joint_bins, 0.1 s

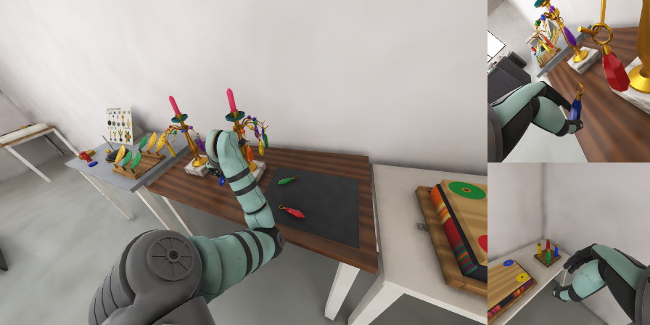R joints 91 120 -23 110 138 -115 126, 410 -401 480, 45 35 -82, 62 -78 0, 36, tips 12 15 105, 18 63 106, 4 64 106. L joints 55 9 56 130 0 -151 82, 347 524 140, 13 4 -99, 33 -94 1, 10, tips 13 -22 105, 13 -52 106, 6 -38 53. Torso joints 148. Base. Head 52 27. Camera 185 71 512, 42 70 -58, 76 -62 -20

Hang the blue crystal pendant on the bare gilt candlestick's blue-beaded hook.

128 128 128 128 128 128 128 115 128 128 128 128 128 128 128 128 128 131 139 135 121 123 135 134 0 128 128 128 128 128 128 128 128 128 128 128 128 128 128 128
